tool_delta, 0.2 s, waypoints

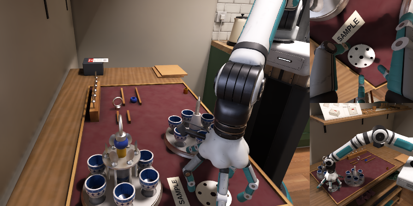R 157 387 358, 1 100 0, 100 -1 10, 96, tips 0 -56 147, 113 -37 129, 33 45 146, -33 46 147, -112 -37 130. Base. Camera 431, 2 45 89, 100 -4 0

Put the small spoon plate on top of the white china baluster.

R501501508500500500501t500499500i500500501m500500500r500501500l499500499 B500500500
